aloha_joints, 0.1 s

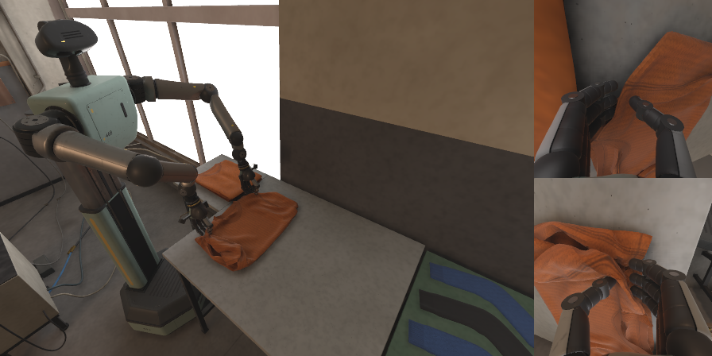R joints 79 8 -126 96 -61 -30 26, 451 -69 40, 26 -12 -96, -86 43 -29, 18, tips 0 -19 145, 23 17 146, 0 17 146, -23 17 146. L joints 79 37 -123 81 -32 -9 -73, 606 235 42, 28 -14 -95, 85 -42 32, 17, tips 0 18 145, 23 -16 147, 0 -17 147, -23 -16 147. Torso joints 877. Base. Camera 901 -808 924, -16 79 -59, 98 17 -4
[1.386, 0.644, -2.149, 1.412, -0.559, -0.151, -1.268, 0.13, 0.000, 0.018, 0.145, 0.023, -0.016, 0.147, 0.000, -0.017, 0.147, -0.023, -0.016, 0.147, 1.376, 0.141, -2.192, 1.683, -1.071, -0.527, 0.460, 0.14, 0.000, -0.019, 0.145, 0.023, 0.017, 0.146, 0.000, 0.017, 0.146, -0.023, 0.017, 0.146, 0.877, 0.000, 0.000, 0.000]

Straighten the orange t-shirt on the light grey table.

[1.390, 0.651, -2.148, 1.425, -0.562, -0.156, -1.267, 0.16, 0.000, 0.020, 0.145, 0.023, -0.019, 0.147, 0.000, -0.019, 0.147, -0.023, -0.019, 0.147, 1.381, 0.142, -2.188, 1.692, -1.078, -0.527, 0.467, 0.18, 0.000, -0.022, 0.145, 0.023, 0.020, 0.146, 0.000, 0.021, 0.146, -0.023, 0.020, 0.146, 0.877, 0.000, 0.000, 0.000]
